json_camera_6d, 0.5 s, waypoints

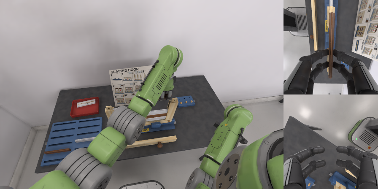R 416 247 727, 11 64 76, -72 58 -38, 25, tips 18 -20 131, 18 20 131, -18 20 130, -18 -20 131. L 113 8 720, 0 61 79, -15 -78 61, 4, tips 18 10 146, 18 -10 146, -18 -10 146, -18 10 146. Base. Head -9 52. Camera 1643, 0 -62 -78
{"right": {"position": [0.416, 0.247, 0.727], "rotation": [0.683, 0.501, -0.531, -0.721, 0.577, -0.384], "gripper": 0.025, "thumb": [0.018, -0.020, 0.131], "index": [0.018, 0.020, 0.131], "middle": [-0.018, 0.020, 0.130], "ring": [-0.018, -0.020, 0.131]}, "left": {"position": [0.113, 0.008, 0.720], "rotation": [-0.988, 0.122, -0.092, -0.153, -0.779, 0.608], "gripper": 0.004, "thumb": [0.018, 0.010, 0.146], "index": [0.018, -0.010, 0.146], "middle": [-0.018, -0.010, 0.146], "ring": [-0.018, 0.010, 0.146]}, "base": [0.000, 0.000, 0.000], "head": [-0.150, 0.900]}

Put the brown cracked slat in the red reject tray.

{"right": {"position": [0.416, 0.247, 0.727], "rotation": [0.683, 0.501, -0.532, -0.721, 0.578, -0.382], "gripper": 0.025, "thumb": [0.018, -0.021, 0.130], "index": [0.018, 0.020, 0.131], "middle": [-0.018, 0.019, 0.131], "ring": [-0.018, -0.020, 0.131]}, "left": {"position": [-0.072, -0.003, 0.721], "rotation": [-0.990, 0.121, -0.067, -0.137, -0.767, 0.627], "gripper": 0.000, "thumb": [0.018, -0.005, 0.138], "index": [0.018, 0.011, 0.135], "middle": [-0.018, 0.012, 0.135], "ring": [-0.018, -0.011, 0.135]}, "base": [0.000, 0.000, 0.000], "head": [-0.150, 0.900]}
